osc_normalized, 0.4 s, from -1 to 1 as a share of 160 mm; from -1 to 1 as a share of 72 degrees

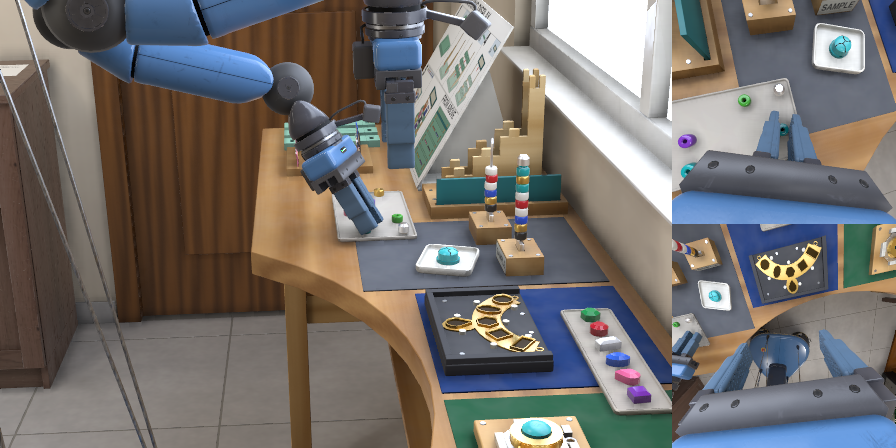R 566 -2 227, 1 1 -100, 28 -96 0, 94. L 462 283 26, 53 -5 -85, -9 -100 0, 16. Base. Camera 804 -1115 553, -25 90 -35, 97 26 -3

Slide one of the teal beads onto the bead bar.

[0.000, 0.000, 0.000, 0.000, 0.000, 0.000, -1.00, 0.007, 0.001, 0.112, 0.000, 0.000, 0.000, 0.99, 0.000, 0.000, 0.000]
